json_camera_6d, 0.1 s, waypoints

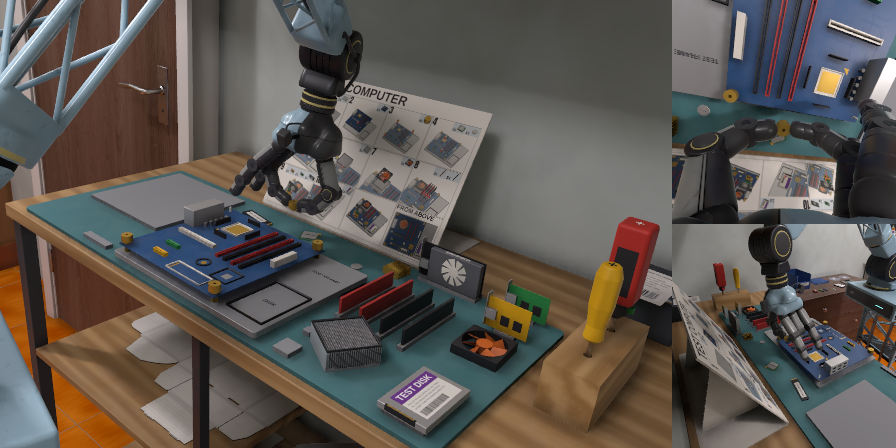R -76 -32 1153, -25 90 35, -84 -38 39, 14, tips 0 -20 157, 30 103 172, 0 17 160, -30 103 172. Base. Camera 514, 8 -92 -39
{"arm": {"position": [-0.076, -0.032, 1.153], "rotation": [-0.483, 0.195, -0.854, -0.840, -0.380, 0.388], "gripper": 0.014, "thumb": [0.000, -0.020, 0.157], "index": [0.030, 0.103, 0.172], "middle": [0.000, 0.017, 0.160], "ring": [-0.030, 0.103, 0.172]}, "base": [0.000, 0.000, 0.000]}

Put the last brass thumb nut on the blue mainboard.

{"arm": {"position": [-0.126, -0.047, 1.179], "rotation": [-0.476, 0.199, -0.857, -0.842, -0.383, 0.380], "gripper": 0.000, "thumb": [0.000, -0.018, 0.156], "index": [0.030, 0.104, 0.172], "middle": [0.000, 0.013, 0.159], "ring": [-0.030, 0.103, 0.172]}, "base": [0.000, 0.000, -0.001]}
